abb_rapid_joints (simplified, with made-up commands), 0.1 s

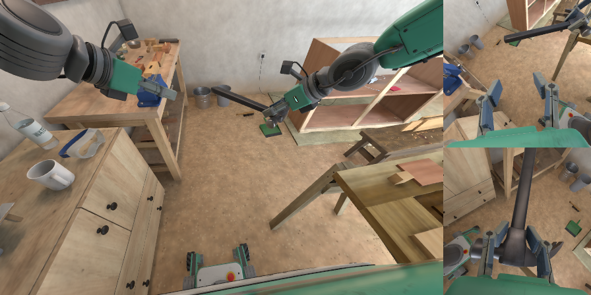R joints 153 25 12 127 131 -1 2, 499 -221 703, 49 41 -77, 64 -77 0, 33. L joints 155 20 29 125 21 4 122, 501 93 792, 54 -54 -64, -71 -70 0, 59. Torso joints 387. Base. Camera 119 -11 987, 65 -9 -76, -13 -99 0
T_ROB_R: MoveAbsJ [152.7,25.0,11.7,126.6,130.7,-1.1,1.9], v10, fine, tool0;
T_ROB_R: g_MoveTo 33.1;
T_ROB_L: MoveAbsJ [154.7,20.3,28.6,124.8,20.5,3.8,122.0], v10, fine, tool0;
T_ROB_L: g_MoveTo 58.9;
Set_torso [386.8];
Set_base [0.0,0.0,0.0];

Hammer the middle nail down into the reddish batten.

T_ROB_R: MoveAbsJ [152.9,25.3,11.7,126.6,130.7,-1.2,1.8], v300, fine, tool0;
T_ROB_R: g_MoveTo 23.4;
T_ROB_L: MoveAbsJ [154.6,20.3,28.6,124.7,20.5,3.8,122.0], v300, fine, tool0;
Set_base [43.4,-4.3,0.0];
